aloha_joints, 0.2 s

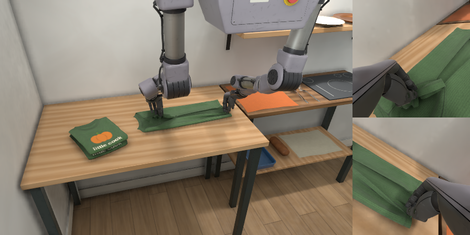R joints -9 -8 77 9 -33 -12, 386 -162 26, -3 17 -98, 100 9 -1, 0, tips 13 42 124, 21 52 126, 5 56 124, -11 54 123, -30 55 110. L joints 0 -3 73 20 -42 -24, 431 184 36, -7 -16 -99, -97 25 3, 0, tips 14 -38 124, 21 -51 126, 5 -52 124, -11 -54 123, -30 -55 110. Torso joints 696. Base. Camera -696 407 756, 81 -22 -55, -26 -97 1
[-0.006, -0.055, 1.271, 0.357, -0.727, -0.416, 0.00, 0.014, -0.038, 0.124, 0.021, -0.051, 0.126, 0.005, -0.052, 0.124, -0.011, -0.054, 0.123, -0.030, -0.055, 0.110, -0.152, -0.142, 1.341, 0.165, -0.581, -0.205, 0.00, 0.013, 0.042, 0.124, 0.021, 0.052, 0.126, 0.005, 0.056, 0.124, -0.011, 0.054, 0.123, -0.030, 0.055, 0.110, 0.696, 0.000, 0.000, 0.000]

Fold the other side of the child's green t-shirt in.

[-0.010, -0.047, 1.265, 0.404, -0.687, -0.453, 0.35, 0.015, -0.021, 0.124, 0.023, -0.073, 0.125, 0.005, -0.071, 0.125, -0.012, -0.067, 0.122, -0.033, -0.070, 0.110, -0.157, -0.144, 1.333, 0.172, -0.538, -0.223, 0.34, 0.016, 0.021, 0.125, 0.023, 0.072, 0.126, 0.005, 0.070, 0.125, -0.013, 0.068, 0.122, -0.034, 0.073, 0.110, 0.696, 0.000, 0.000, 0.000]
